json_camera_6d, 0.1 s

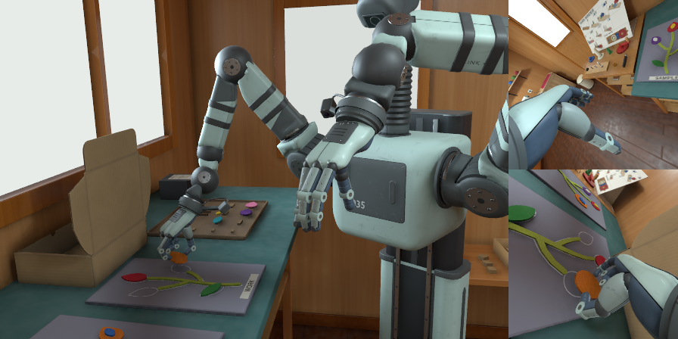R -185 214 1139, 2 98 20, -77 15 -62, 22, tips 13 15 91, 14 62 92, 6 36 56, -8 36 49. L 94 54 609, 3 98 21, 72 -17 67, 81, tips 13 10 103, 18 -89 104, 3 -89 105, -11 -90 102. Base. Camera 475, -3 -98 -21
{"right": {"position": [-0.185, 0.214, 1.139], "rotation": [0.634, 0.144, -0.760, -0.773, 0.147, -0.617], "gripper": 0.022, "thumb": [0.013, 0.015, 0.091], "index": [0.014, 0.062, 0.092], "middle": [0.006, 0.036, 0.056], "ring": [-0.008, 0.036, 0.049]}, "left": {"position": [0.094, 0.054, 0.609], "rotation": [-0.691, -0.128, 0.711, 0.722, -0.169, 0.671], "gripper": 0.081, "thumb": [0.013, 0.010, 0.103], "index": [0.018, -0.089, 0.104], "middle": [0.003, -0.089, 0.105], "ring": [-0.011, -0.090, 0.102]}, "base": [0.000, 0.000, 0.000]}

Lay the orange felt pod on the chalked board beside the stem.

{"right": {"position": [-0.180, 0.225, 1.134], "rotation": [0.697, 0.126, -0.706, -0.717, 0.152, -0.680], "gripper": 0.007, "thumb": [0.013, 0.018, 0.090], "index": [0.014, 0.058, 0.090], "middle": [0.006, 0.037, 0.057], "ring": [-0.008, 0.035, 0.050]}, "left": {"position": [0.094, 0.054, 0.609], "rotation": [-0.692, -0.129, 0.711, 0.721, -0.168, 0.672], "gripper": 0.081, "thumb": [0.013, 0.010, 0.103], "index": [0.018, -0.089, 0.104], "middle": [0.003, -0.089, 0.105], "ring": [-0.011, -0.090, 0.102]}, "base": [0.000, 0.000, 0.001]}
